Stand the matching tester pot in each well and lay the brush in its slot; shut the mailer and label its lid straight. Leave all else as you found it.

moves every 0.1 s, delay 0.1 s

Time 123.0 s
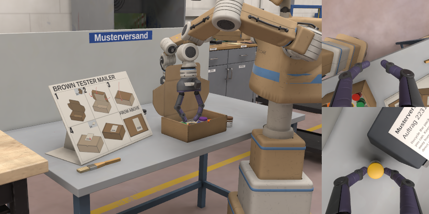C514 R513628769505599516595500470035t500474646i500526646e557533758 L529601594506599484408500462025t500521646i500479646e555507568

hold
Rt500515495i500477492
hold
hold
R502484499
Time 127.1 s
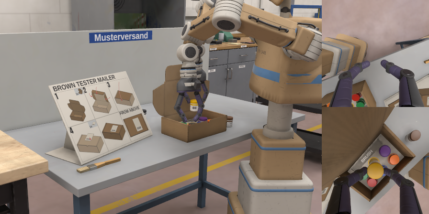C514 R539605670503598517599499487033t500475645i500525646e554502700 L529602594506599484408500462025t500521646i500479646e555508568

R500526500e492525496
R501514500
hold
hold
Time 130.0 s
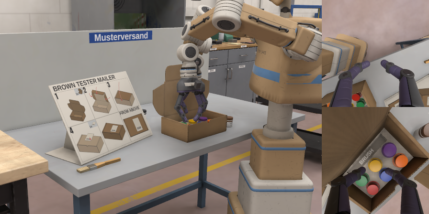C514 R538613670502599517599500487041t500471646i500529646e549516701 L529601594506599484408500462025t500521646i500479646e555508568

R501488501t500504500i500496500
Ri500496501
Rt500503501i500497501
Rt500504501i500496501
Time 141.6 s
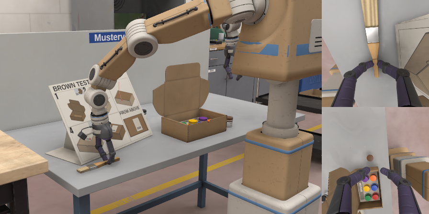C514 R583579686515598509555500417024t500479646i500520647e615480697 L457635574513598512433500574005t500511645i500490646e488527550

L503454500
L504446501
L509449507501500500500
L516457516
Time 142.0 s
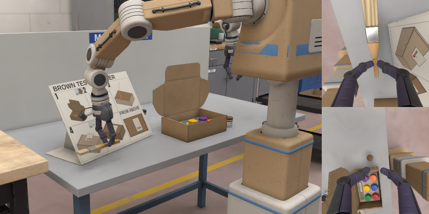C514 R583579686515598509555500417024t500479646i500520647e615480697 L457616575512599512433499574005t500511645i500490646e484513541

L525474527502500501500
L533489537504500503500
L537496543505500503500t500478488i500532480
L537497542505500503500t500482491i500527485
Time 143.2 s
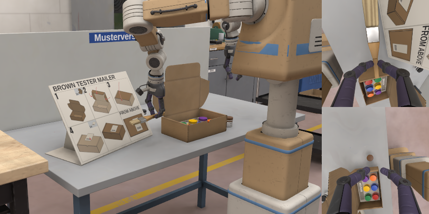C514 R583579686515598509555500417024t500479646i500520647e614480697 L499606626498595530435476572006t500513646i500489646e485511558

L537498541504500504500
L536497541505500504500
L536497541505500504500
L537498541505500504500t500485493i500520490
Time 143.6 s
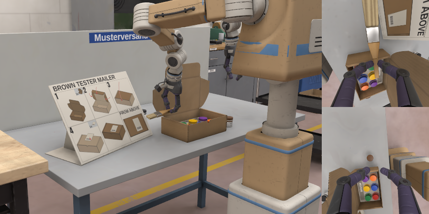C514 R583579686515598509555500417024t500479646i500520647e615480697 L514606645492593536436468570006t500513646i500489646e491514577

L537497542505500504500t500483491i500524487
L536497541505500504500t500480490i500527485
L536498540505500504500t500478489i500531482
L535498540505500504500t500476487i500534479
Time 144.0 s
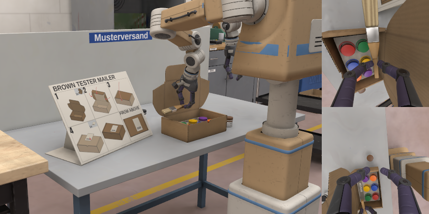C514 R584579686515598509555500417024t500479646i500520647e615480697 L529606664487590542438459567005t500512645i500489646e504518595

L531503536504500503500t500476486i500535477
L523509529504500503500
L510517517
L501521507
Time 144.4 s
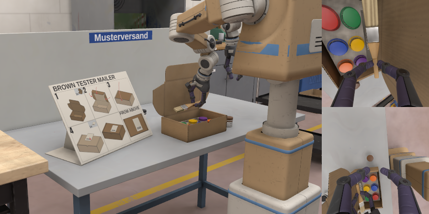C514 R584579686515598509555500417024t500479646i500520647e615480697 L541609679483587547440453565005t500511645i500489646e521522607

L497515500
hold
L498499498t500479489i500533480
Lt500484493i500525487
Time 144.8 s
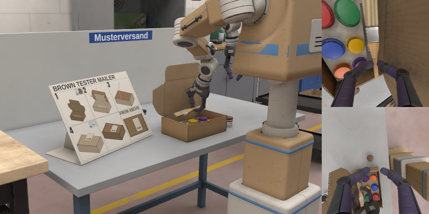C514 R584579686515598509555500417024t500479646i500520647e615480697 L540614681483587547440453565005t500511645i500489646e524526607

R499497499500500501500 L499500499t500490496i500517492
R492490499499498505500 L497507501
R483481499498497509500 L495515502500501501500
R474473499497496513500 L495516501t500487494i500519491
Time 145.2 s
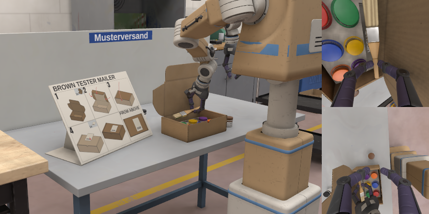C514 R581576686509599508557502418024t500479646i500520647e616479698 L539617681483587547441453565006t500512646i500489646e525527607

R468468500497495515500 L497514500500500500500t500484493i500523489
R466466500496494517500 L499513499t500486494i500521490
R464466500495494517500 L500511498500500500500t500491496i500513494
R462471500495494517500 L500506498t500497499i500505498
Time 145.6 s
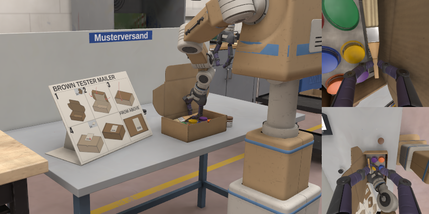C514 R566563686486599502562510422024t500479646i500520647e623473700 L538624682483587547441453566006t500512646i500489646e529531607

R460477500495494517500 Lt500501500i500499500
R457485500494495518500e504508506 L501498498t500503500i500497500
R456492500494495517500 L501496497
R455496501493495517500
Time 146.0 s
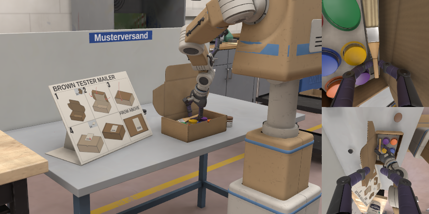C514 R547555687463592492564519426024t500479646i500520647e626474702 L538625682483587547441453566011t500515646i500487646e530532607

R458499500494495515500 L500496498
R469504500496496511500 L501490498i500499500
R482509498497498507500 L501480497e492487503
R493507497 L503470495e487479503
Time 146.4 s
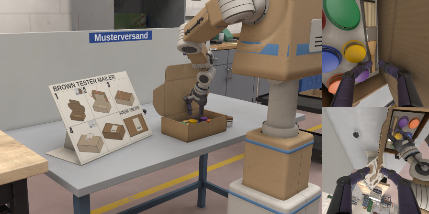C514 R531555687448583481565525429024t500479646i500520647e623482703 L538622682483587547441453566013t500515646i500486646e528531607

R499502498500500502500 L503464491t500505500i500495500
L499463482499499497500
L492465472499498494500
L483475462500497491500
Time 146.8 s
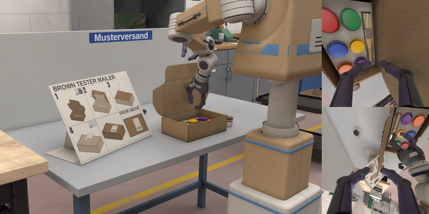C514 R530557687446582481565526428024t500479646i500520647e622484704 L539607676485587547439454565021t500520646i500482646e520522606

L476484455500496489500
L474489452500496487500
L474490452500496487500
L473490453500496487500
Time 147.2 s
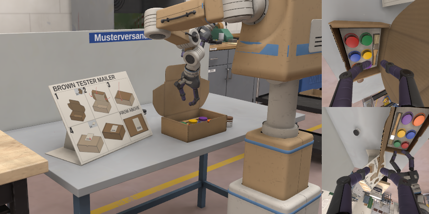C514 R530557687446582481565526428024t500479646i500520647e622485704 L529600657496588547429464561023t500520646i500480646e499518589

R501498499 L471490455500496486500
L464492464501495485500
L456493474501495484500e485492447
L452495492502495485500
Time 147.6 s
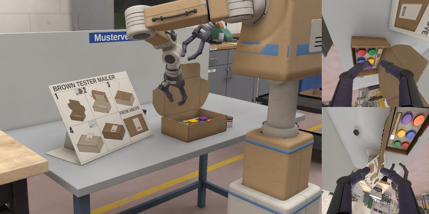C514 R530557686446582481565526428024t500479646i500520647e622484704 L515597640511587549419480555023t500520646i500480646e486516562

L449497507502495486500
L450499514502496488500
L456499516502496489500
L472499515502497492500
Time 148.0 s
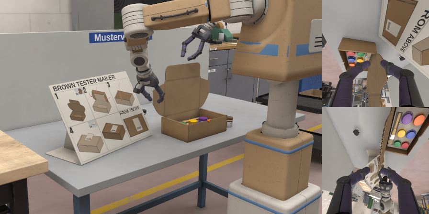C514 R530557686446582481565526428024t500479646i500520647e622485704 L493596643525581553413495549023t500520646i500480646e485515555

L488498512501498496500
L496498507
hold
hold
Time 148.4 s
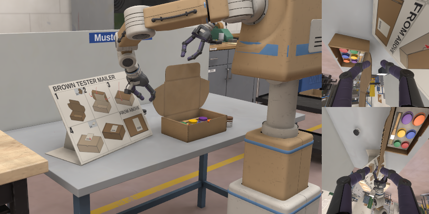C514 R530557686446582481565526429024t500479646i500520647e622484704 L487596647529579554412500547023t500520646i500480646e486516561

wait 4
L502499499
hold
hold
hold
R503506500
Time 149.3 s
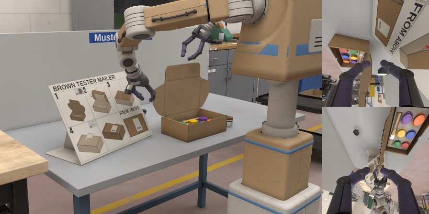C514 R530557686446582481565526429024t500479646i500520647e622484704 L487596647528579554411500547023t500520646i500480646e486516561

R505513500
R505515500
R504514500
R503513499
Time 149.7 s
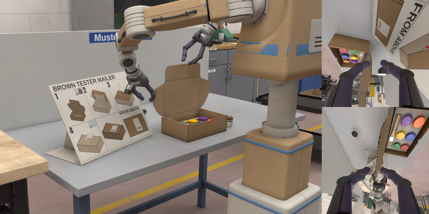C514 R531563687446582481565526429024t500479646i500520647e623487705 L487596647528579554411500547023t500520646i500480646e486516561

R502511499
R502506500
hold
R502500499
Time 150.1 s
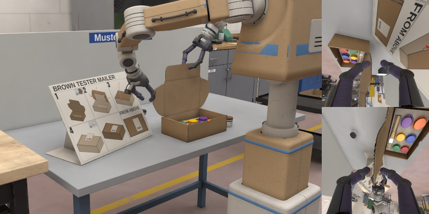C514 R531567687446582481565526429024t500479646i500520647e622490705 L487596647528579554411500547023t500520646i500480646e486516561

R502499499t500505500i500495500
hold
Rt500505500i500495500
Rt500505500i500495500
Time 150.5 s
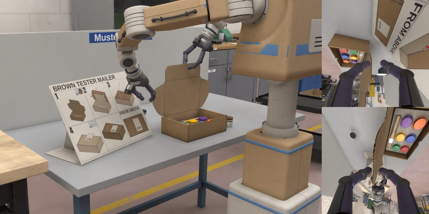C514 R531567686446582481565526429016t500483646i500516647e622491705 L487596647528579554411500547023t500520646i500480646e486516561

Rt500505500i500495500
Rt500505500i500495500
Rt500505500i500495500
Rt500505500i500495500
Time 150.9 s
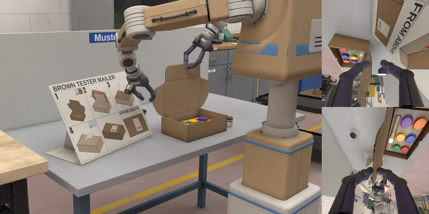C514 R531567686446582481565526429005t500489646i500511647e622491705 L487596647528579554411500547023t500520646i500480646e486516561

R502499499501500501500t500505500i500495500
R505500495506500505500t500503499i500496498
R509502491511500510500t500507496i500489494
R511504489513500512500t500512493i500482490
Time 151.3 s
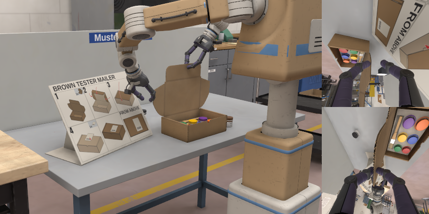C514 R532567685442580486563534430000t500491647i500508647e624491706 L487596647528579554411500547023t500520646i500480646e486516561

R511505489514500512500t500513493i500482491
R510507490515500513500e506511504
R509509491514500513500t500514493
R508512492514500513500i500485493
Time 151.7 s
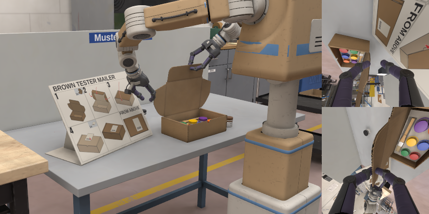C514 R535568681427568501554559440000t500491646i500506645e628494709 L487596647528579554412500547023t500520646i500480646e486516561

R507515493514500512500t500515493
R506518494515500512500i500488495
R505520495515500512500i500486494
R504520497515500512500e503554493
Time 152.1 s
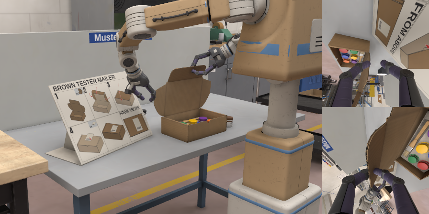C514 R537572679415552513541579454000t500488647i500502643e630505710 L487596647528579554411500547023t500520646i500480646e486516561

R503520499515501512500e502562486
R503522500515501513500e502565479
R501521501515501514500e505561475
R500519503515501514500e508556472
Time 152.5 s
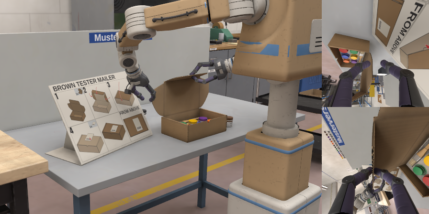C514 R538580678408532522526592472000t500488647i500502644e632528705 L487596647528579554411500547023t500520646i500480646e486516561

R500518503515501513500e509548471
R500518504515501513500t500517493i500486492e507542469
R500516504514501512500e505534470
R501511503509501507500e502521480
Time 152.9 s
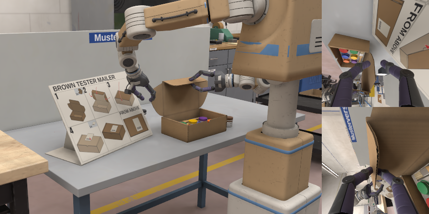C514 R536586680404508526506599492000t500488647i500503645e635548693 L487596647528579554411500546023t500520646i500480646e486516561

R503504501502501501500t500512495i500488494
R505495498494501495500t500504499i500496498
R506488496489500490500t500499500i500501500
R507483495486500487500t500497500i500503500
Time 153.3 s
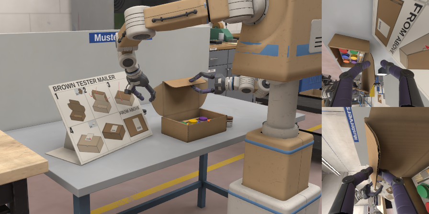C514 R537586679404509527507599491000t500487647i500504645e637552690 L487596647528579554411500547023t500520646i500480646e486516561

R507482495486500487500t500495499i500505499
R506482495486500488500t500490498i500514500
R505481494485500488500i500513501
R507480492486499488500i500510502
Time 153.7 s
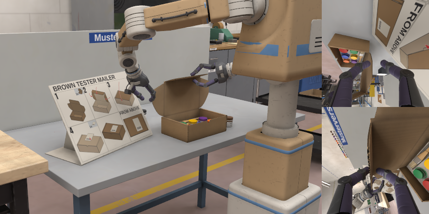C514 R539580677408532523525592471017t500478646i500512645e639541701 L487596647528579554411500547023t500520646i500480646e486516561

R511479490487499488500t500502500i500505501
R517482492487500488500
R523487498486502489500e508464515
R529497510485504490500t500502500i500501500
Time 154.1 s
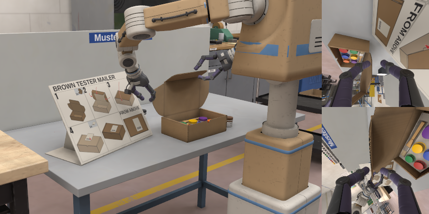C514 R544572674415551515540580454024t500478646i500519646e642527709 L487596647528579554411500547023t500520646i500480646e486516561

R532507519484505489500
R533512522483505489500
R531512523483506490500
R529512524484506490500
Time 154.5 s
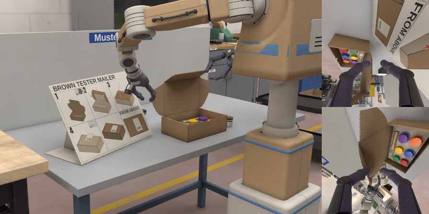C514 R557576682424565507545560434023t500480646i500520646e652517713 L487596647528579554412500547023t500520646i500480646e486516561

R525512525484505490500
R520512526484505492500
R516514528483506493500
R513515529483506493500
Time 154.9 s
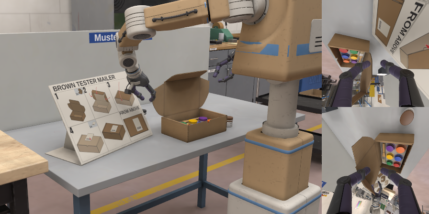C514 R567582693434575496545536418023t500480646i500520646e663513714 L487596647528579554411500547023t500520646i500480646e486516561

R510515530484505493500
R508515531484505493500e492499501
R505515530484505494500e486500501
R499514529488504496500
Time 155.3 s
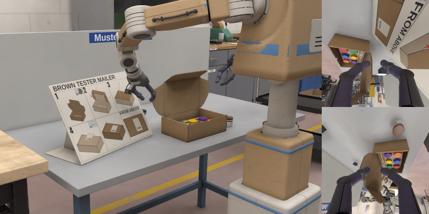C514 R571589707441579482541510409023t500480646i500520646e665513714 L487596647528579554411500547023t500520646i500480646e486516561

R492514525493503497500
R487511520
R486508516
R491504509
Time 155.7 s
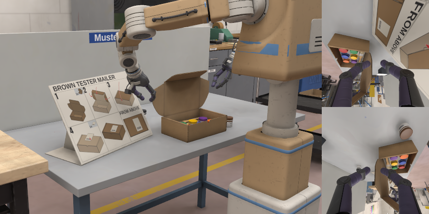C514 R567595717443579476538499407023t500480646i500520646e655515714 L487596647528579554411500547023t500520646i500480646e486516561

hold
hold
hold
R496499493 L508498504
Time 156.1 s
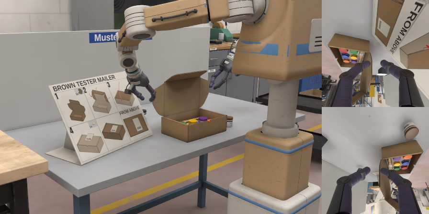C514 R565596719443579477538500407023t500480646i500520646e652516714 L487596647528579554411500547023t500520646i500480646e486516561

R490499487 L514499509
R488499485 L516499511
R488498485 L515498510
R489498488 L515498509
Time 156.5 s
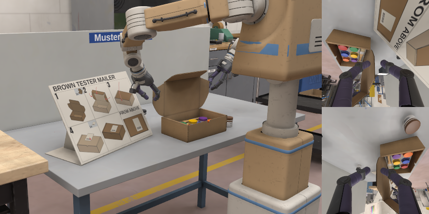C514 R561597714443579477538500407023t500480646i500520646e650516713 L492596652528579554412500547023t500520646i500480646e487517563

R491499490 L512499508
R495499493 L508499505
hold
R501498498
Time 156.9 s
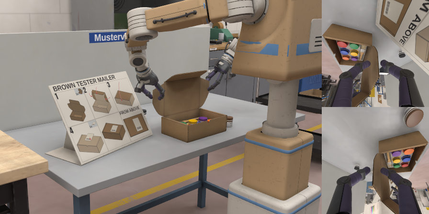C514 R557597711443579477538500407023t500480646i500520646e647517713 L496596655528579554411500547023t500520646i500480646e488517566

Rt500505500i500496500 Lt500495500i500504500
hold
Rt500505500i500496500 Lt500495500i500504500
Rt500505500i500496500 Lt500495500i500504500
Rt500505500i500496500 Lt500495500i500504500
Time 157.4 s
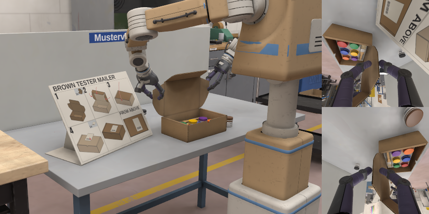C514 R557596711443579477538500407015t500484646i500517646e647517713 L496596655528579554411500547015t500516646i500484646e488517566

Rt500505500i500496500 Lt500495500i500504500
Rt500505500i500496500 Lt500495500i500504500
Rt500505500i500496500 Lt500495500i500504500
Rt500505500i500495500 Lt500495500i500504500
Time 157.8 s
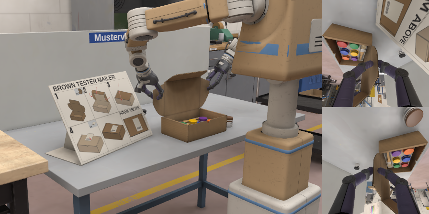C514 R557596711443579477538500407005t500490646i500512646e647517713 L496596655528579554411500547005t500510646i500488646e488517566

Rt500501500i500495500 Lt500500499i500502500
Rt500504498i500494497 Lt500496498i500507497
Rt500509495i500487493 Lt500491495i500514493
R501499498500501500500t500514492i500482490 L502499498500499500500t500486494i500518491
R504499493500507500500t500513493 L506499495500493500500
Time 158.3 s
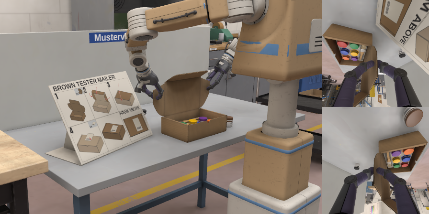C514 R557596711443579477538500407000t500493646i500509646e647517713 L496596655528579554412500547000t500507646i500491646e488517566

R507498488500514500500 L511498491500486500500
R508498484500517500500i500483492 L515498490501483500500
R506498483500518501500t500512494 L517498492501482500500
R503498482500518501500 L518498495500482499500t500488494
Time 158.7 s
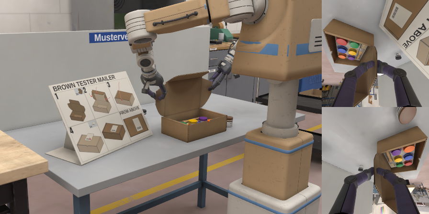C514 R560597707441579487521500402000t500494645i500509646e653519713 L499596652518579558405499531000t500506646i500492646e487520559

R500498481500518501500 L519498497501482499500e501505500
R497498481500518501500e491506498 L519498500501482500500e502505506
R496498481500518500500 L519498501500482500500
R494498482500517500500 L519498503500483499500
